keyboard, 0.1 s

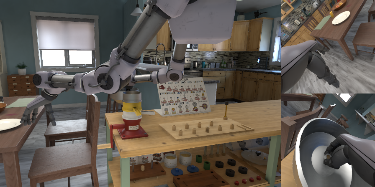R -115 308 1364, 0 100 1, -29 -1 96, 14, tips 12 32 124, 21 59 126, 5 62 125, -12 43 56, -28 40 51. L -438 295 832, 0 100 0, 97 0 -23, 96, tips 15 12 123, 26 -105 124, 5 -106 125, -16 -106 122, -40 -102 103. Base. Camera 1241, 0 19 98, 100 0 0

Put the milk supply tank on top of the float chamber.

R> a1 r24 s9 x14
